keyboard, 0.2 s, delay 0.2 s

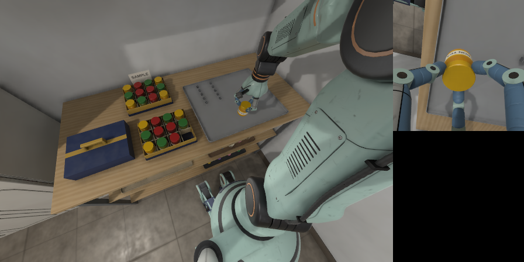R 227 467 393, 1 100 -1, -12 1 99, 40, tips 0 -28 146, 25 14 146, -24 14 146. Base. Camera 1433, 0 88 48, 100 0 0

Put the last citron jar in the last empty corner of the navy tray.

> a46 s16 x15
